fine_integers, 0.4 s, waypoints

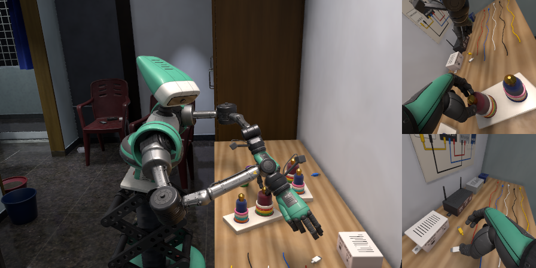R 593 -520 141, 49 9 -87, 18 -98 0, 47, tips 15 16 125, 24 77 126, 6 78 125, -10 40 66, -22 39 59. L 492 -246 127, 0 0 -100, -56 83 0, 26, tips 15 -26 124, 24 -67 126, 6 -67 125, -10 -40 66, -22 -39 59. Base. Camera 313 -1359 742, -5 94 -33, 100 4 -4
59255,-51980,14140,-29803,-2703,-8009,4673,1453,1575,12478,2377,7741,12570,612,7756,12522,-991,4022,6609,-2154,3884,5913,49214,-24597,12693,-9173,29993,29,2551,1509,-2644,12396,2386,-6669,12550,644,-6721,12547,-982,-4004,6588,-2159,-3940,5907,0,0,0

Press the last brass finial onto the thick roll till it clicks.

59257,-51978,14098,-29804,-2704,-8005,4662,1458,1575,12479,2374,7743,12567,609,7758,12519,-994,4027,6625,-2128,3881,5907,49210,-24586,12416,-9177,29994,29,2115,1509,-2894,12496,2386,-6269,12550,642,-6319,12547,-984,-4007,6623,-2141,-3940,5918,2,0,2
